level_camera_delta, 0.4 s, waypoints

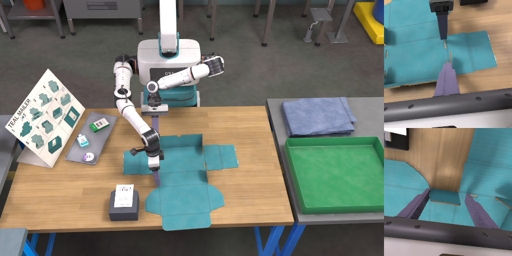R -131 1457 1024, 8 100 -3, -9 4 100, 90. L -149 1399 1205, 3 83 -55, -100 -2 -8, 0. Base. Camera 1491, 2 74 67, 100 -2 0

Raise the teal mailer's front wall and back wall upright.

R499492502499500500499 L501513500502500499501 B500500500
